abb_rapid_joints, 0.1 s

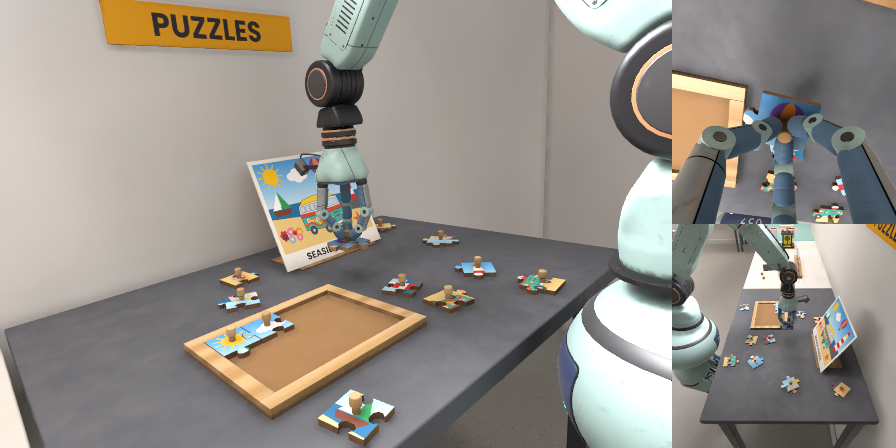R joints 16 24 110 3 39 106, 432 -129 98, 0 -1 -100, -56 -83 1, 8, tips 0 -11 146, 10 6 146, -11 6 146. Torso joints 287. Base. Camera 52 515 292, 51 -83 -23, -86 -51 -8
MoveAbsJ [16.0,24.2,110.0,2.6,39.0,106.1], vmax, fine, tool0;
g_MoveTo 7.7;
Set_thumb [0.0,-10.8,146.3];
Set_index [10.5,6.2,146.4];
Set_middle [-11.0,6.3,146.2];
Set_torso [286.9];
Set_base [0.0,0.0,0.0];

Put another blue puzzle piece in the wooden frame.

MoveAbsJ [9.0,22.8,112.6,1.7,37.7,112.7], vmax, fine, tool0;
g_MoveTo 0.0;
Set_thumb [0.0,-3.1,142.7];
Set_index [0.5,0.3,140.8];
Set_middle [-1.4,0.6,140.6];
Set_base [-0.1,0.0,0.0];
